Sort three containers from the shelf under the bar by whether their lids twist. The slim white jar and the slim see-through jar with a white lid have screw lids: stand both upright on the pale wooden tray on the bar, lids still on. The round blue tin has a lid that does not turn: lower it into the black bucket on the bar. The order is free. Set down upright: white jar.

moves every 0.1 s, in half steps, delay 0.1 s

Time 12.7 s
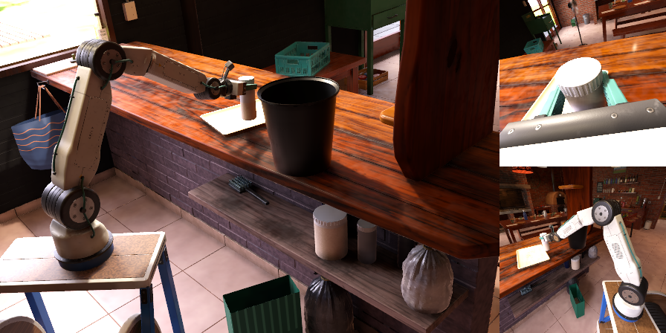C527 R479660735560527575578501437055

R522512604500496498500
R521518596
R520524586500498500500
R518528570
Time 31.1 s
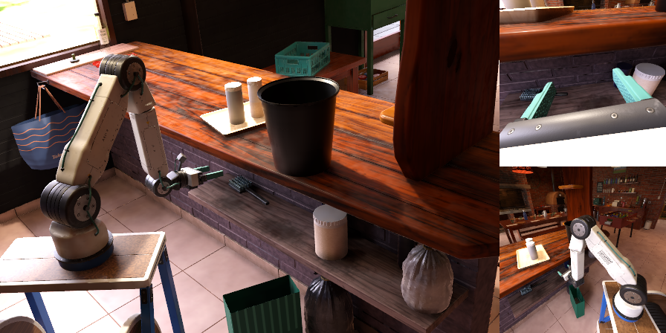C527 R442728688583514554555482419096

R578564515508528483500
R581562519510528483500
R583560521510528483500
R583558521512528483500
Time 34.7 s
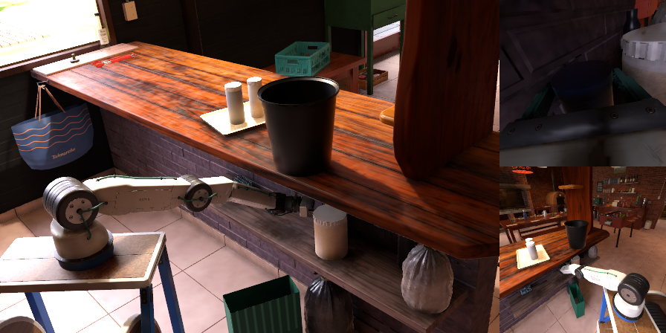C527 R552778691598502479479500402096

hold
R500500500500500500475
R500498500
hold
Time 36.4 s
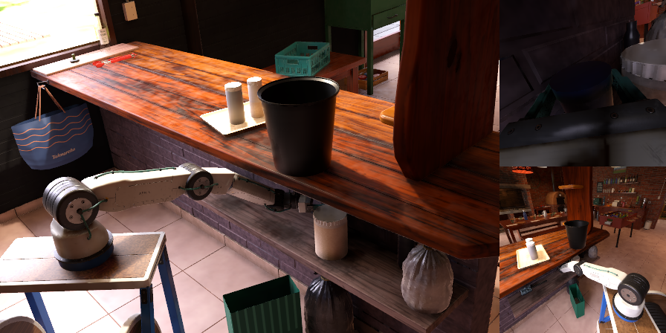C527 R551772691598498479479500402087

hold
R477490513499502492508
R449484526498502482500
R423484527497500474500
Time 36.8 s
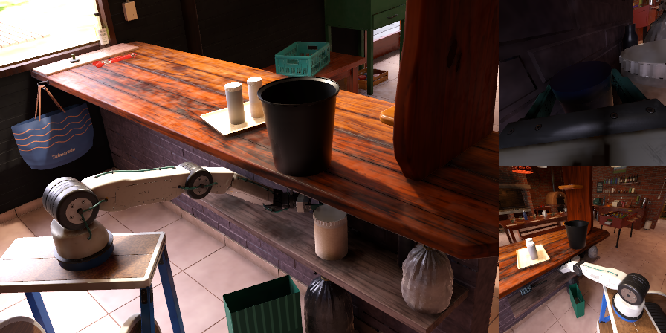C527 R547771693598494479479500402087

R407486518495498472500
R400490501494494479500
R399492481492488485500
R405486464492486497500
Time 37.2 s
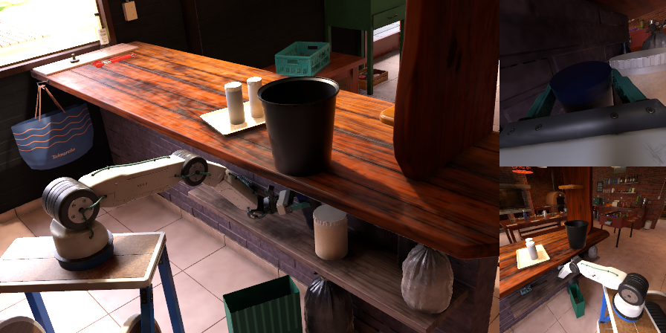C527 R527769694596477483483500402087

R410478456491488507500
R418466447494488515500
R423460442495488523500
R429452440495490527500
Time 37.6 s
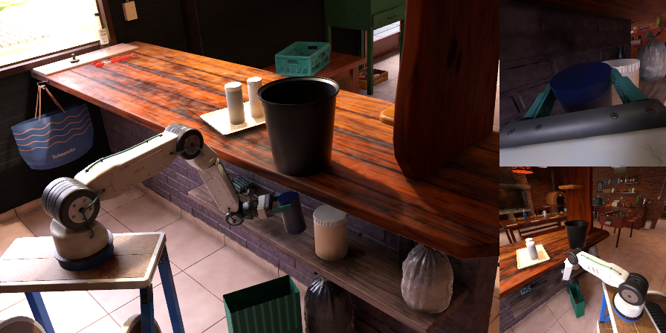C527 R508764684599484495494493400088

R433452439495490527500
R433450439495490527500
R433448437495492529500
R433446439495492529500
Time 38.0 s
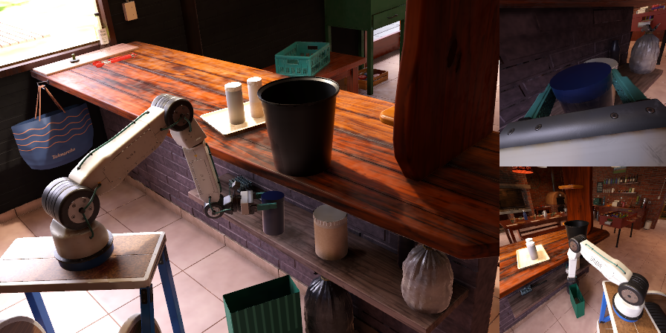C527 R493753671600505504505489401088

R435442441495490529500
R437440441497490528500
R437438443497490528500
R440434446497490527500
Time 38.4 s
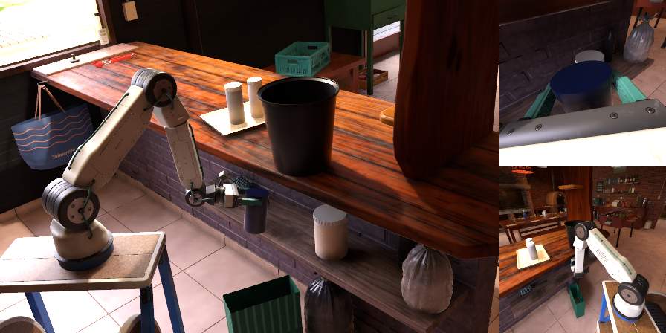C527 R478741658596526511515488402088

R442426450499490526500
R451418457501490524500
R458410466500488522500
R465404474502488520500
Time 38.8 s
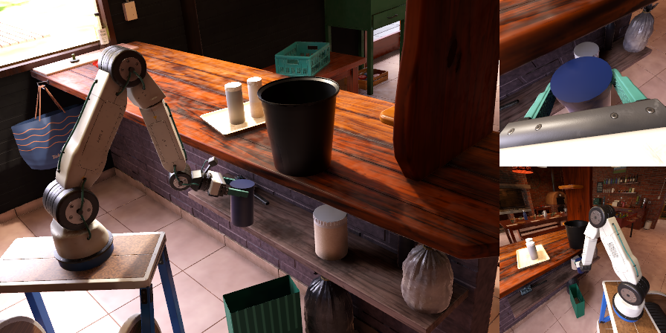C527 R467724648588544519525491404088

R471400477504488518500
R476396483504486514500
R478396486504488514500
R481394492503488512500
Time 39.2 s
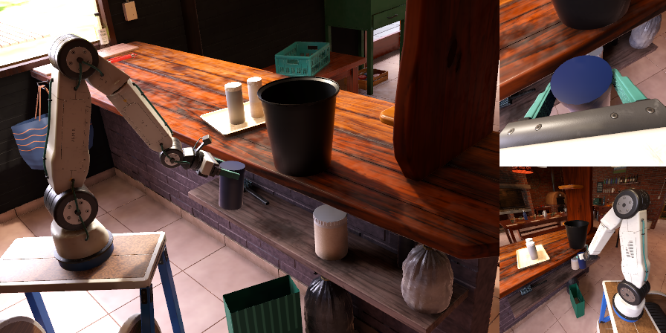C527 R461702644579554528536496407088

R485392496503488512500
R490392499503490512500
R492394505505490509500
R497392508505490508500
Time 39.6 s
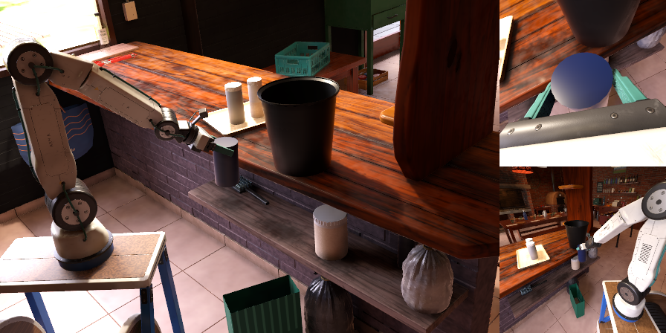C527 R458679643571560536543503410088

R499392510503492510500
R499392512503492510500
R501392512501494508500
R502394514501494508500
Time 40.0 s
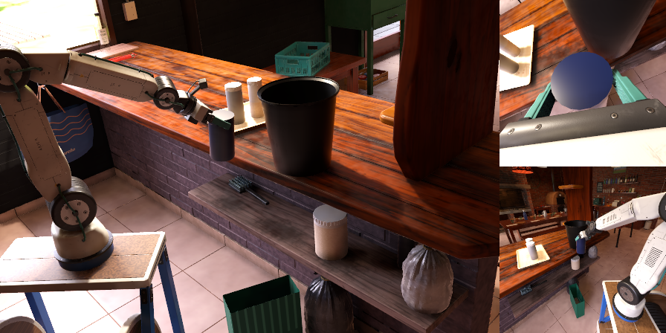C527 R457656645564564542549508413088

R502394514501494510500
R504394514501494510500
R506392513501496508500
R510394513499498508500
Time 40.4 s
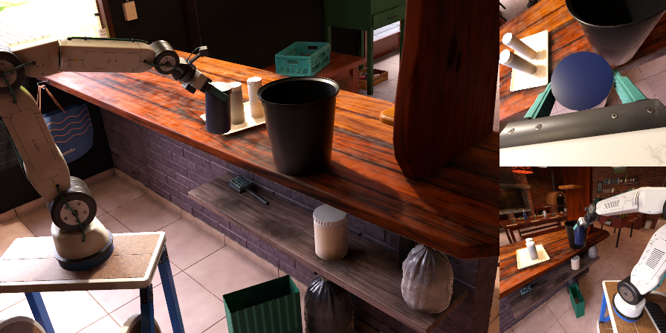C527 R458632648557569544551512415088

R513396513499498508500
R524400513497498510500
R535402510495498511500
R555414508495502509500
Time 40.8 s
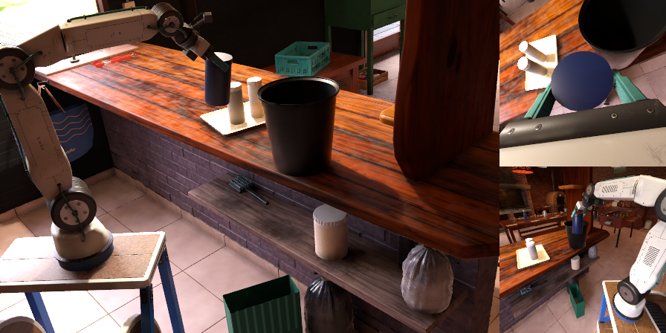C527 R462610651551574543552514415088

R573428504493504507500
R589448502491506507500
R599464501489506507500
R604480498489508507500
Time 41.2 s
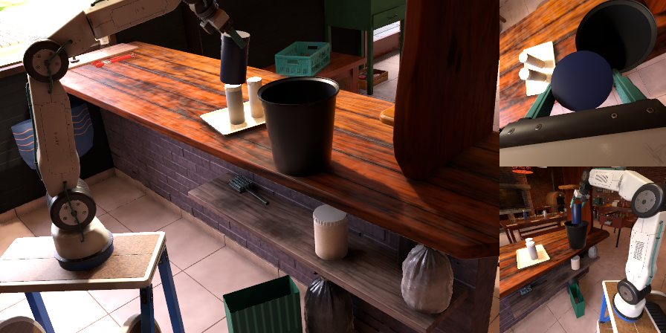C527 R478596652547580536548511413087

R606490496491508505500
R606498496490508503500
R604508496490508503500
R598518497490508503500
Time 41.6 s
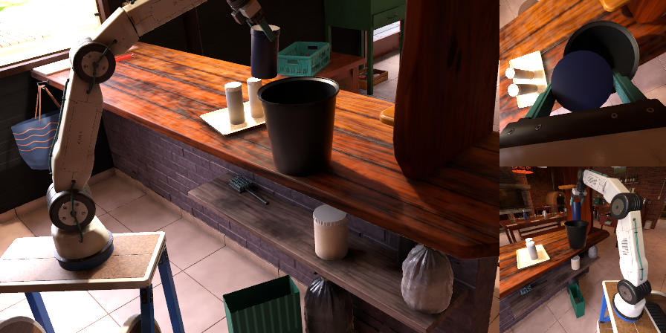C527 R502595652545585526542505410087

R588524496492508503500
R574526496494506501500
R558522495496504498500
R530512497
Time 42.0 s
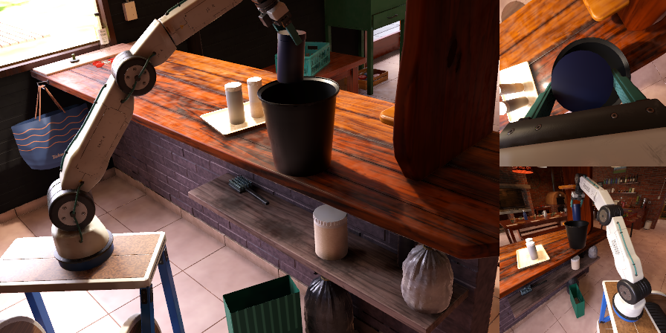C527 R520600651545587519538501407087

R510504499
hold
hold
R498524500497500506500
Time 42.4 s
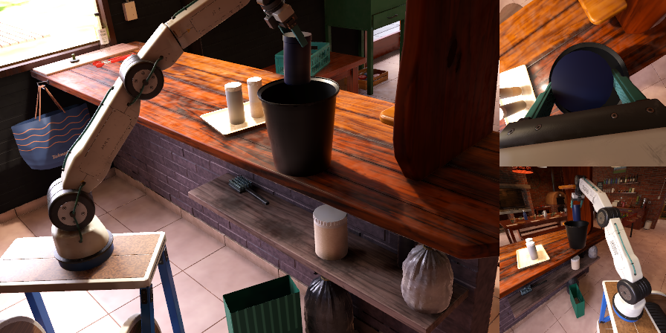C527 R523602651545587518537500407087

R500554502494500515500
R502578504492500519500
R500586502492500521500
R498592500493500523500
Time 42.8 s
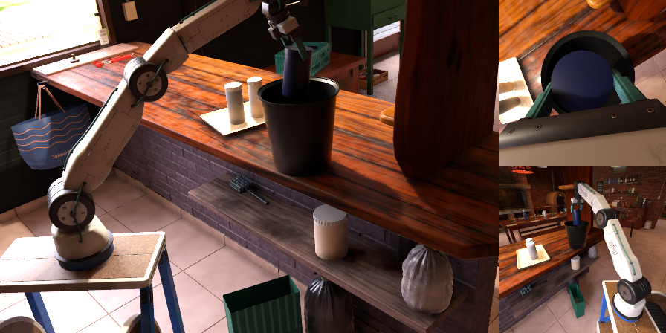C527 R523615652535593514537500407087

R498596500493500523500
R498592500492500521500
R498592500492500521500
R498594500492500521500
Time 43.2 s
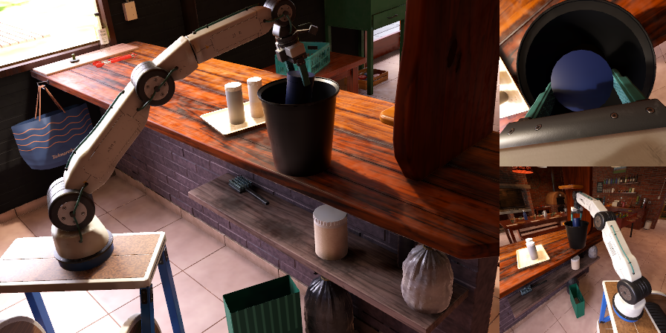C527 R523636652519598508537500407087

R496592500492500519508
R496590500494500517500
R494588499494500515500
R496576498495500511500
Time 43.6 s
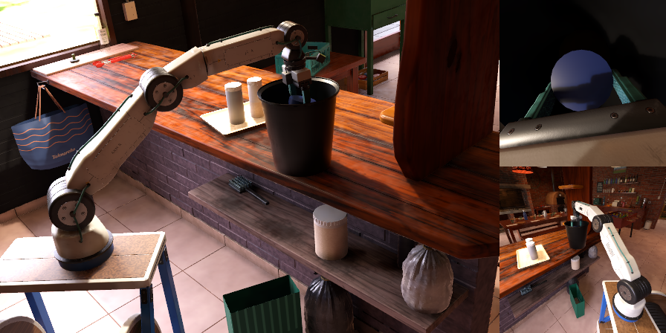C527 R522657652505600502537500407087

R496564500497500508500
R496548498499500506500
R496540498
R498530498
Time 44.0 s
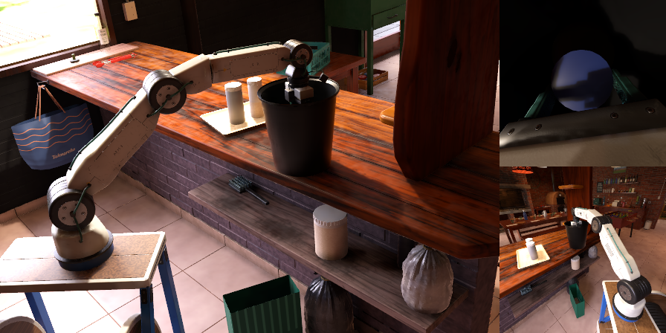C527 R521671652500600500537500407087

R498524500498500502500
hold
R500510500
hold
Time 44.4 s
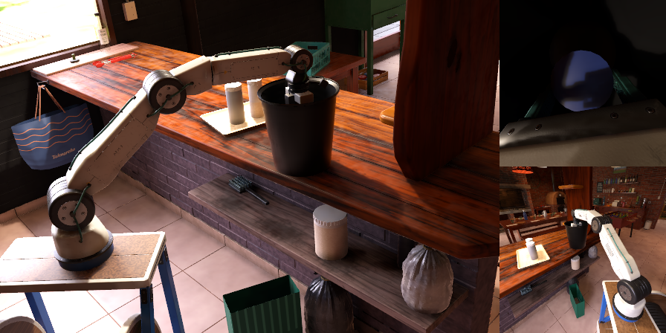C527 R521674652499600499537500407087

hold
R500508500500500500523
hold
hold
hold
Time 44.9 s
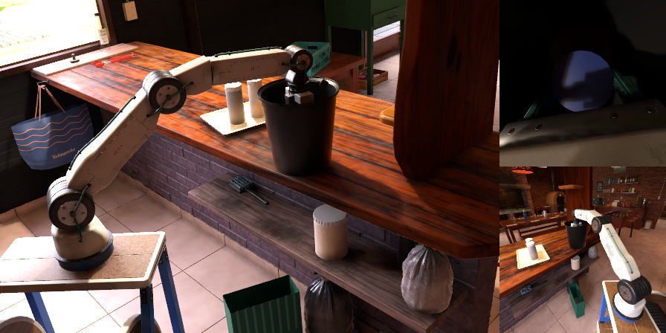C527 R521674652499600500537500407104

R498498498
R500480500
R500458500
R498438500
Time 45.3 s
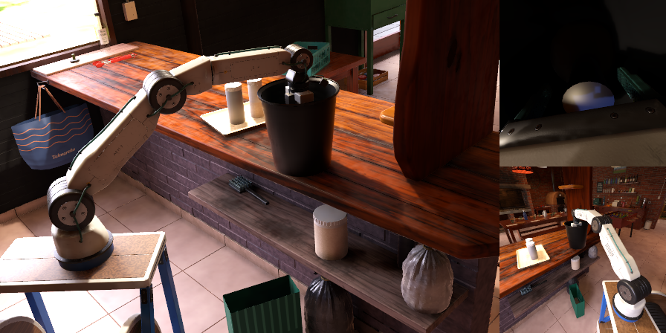C527 R521672652499600499537500407110

R498420498502500498500
R496408496505500489500
R491398495506500483500
R485392494507500477500
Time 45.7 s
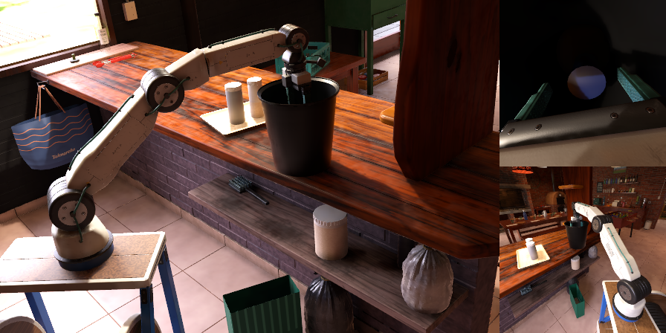C527 R520654651505600502537500407110

R485396494509500475500
R483392492511500473500
R485398492511500471500
R483398490511500471500
